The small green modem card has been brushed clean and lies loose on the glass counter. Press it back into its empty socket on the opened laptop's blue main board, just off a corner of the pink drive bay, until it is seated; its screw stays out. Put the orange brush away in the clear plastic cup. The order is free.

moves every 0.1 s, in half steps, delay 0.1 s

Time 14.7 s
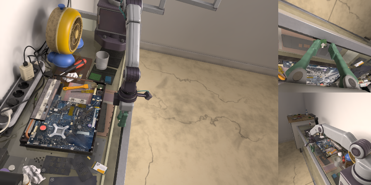C545 R517674385500600493502493400026

R501508520508540500500
R501508520508540500500
R501508520507538498500
R501508520507536498500
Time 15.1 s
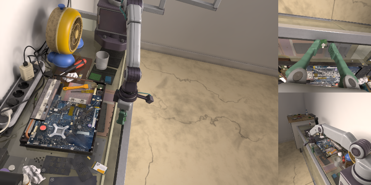C545 R517675388500600498474498404026

R501508514506524500500
hold
hold
R500508508500512500500
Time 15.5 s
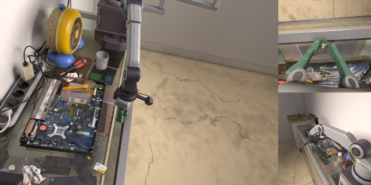C545 R517675390500600500464500407026

R501508514500526500500
R501508520501534499500
R503508521501538499500
R501508523501540501500
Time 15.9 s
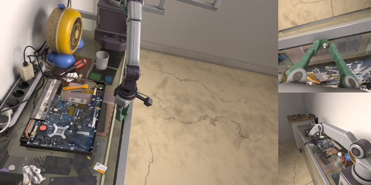C545 R517675392500600500444500417026

R501508523501540501500
R503508524500540500500
R503508524500540500500
R503508524501540501500
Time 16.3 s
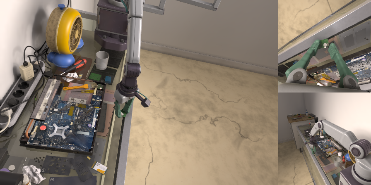C545 R518675396500600499422500437026

R504508522503540500500
R504508525503540500500
R504508525501540501500
R504508525501540501500
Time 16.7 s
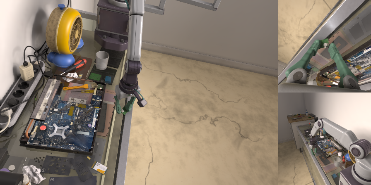C545 R518675400500600500409500459026

R504508525501540501500
R507508525501540501500
R507508525501540501500
R507508525503540500500
